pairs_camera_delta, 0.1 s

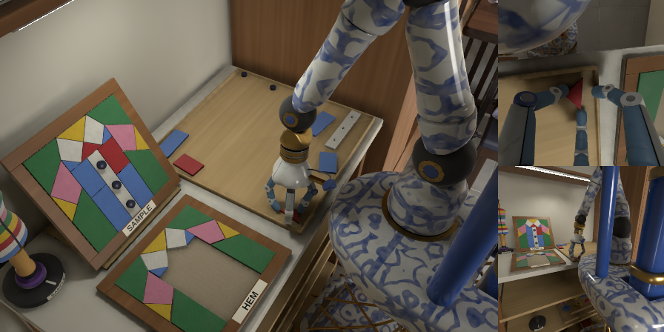R 91 103 1023, -2 83 56, -92 21 -34, 43, tips 0 -30 146, 23 14 145, -26 16 146. Base. Camera 845, -1 -68 -73

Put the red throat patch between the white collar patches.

position x=+0 y=-6 z=+6 rotation rx=+0.1 ry=+0.0 rz=+0.0 grip=-4 thumb thumb_x=+0 thumb_y=+2 thumb_z=-1 index index_x=+0 index_y=+0 index_z=+0 middle middle_x=+2 middle_y=-3 middle_z=-1 | base forward=+0 left=+0 turn_left=+0.0
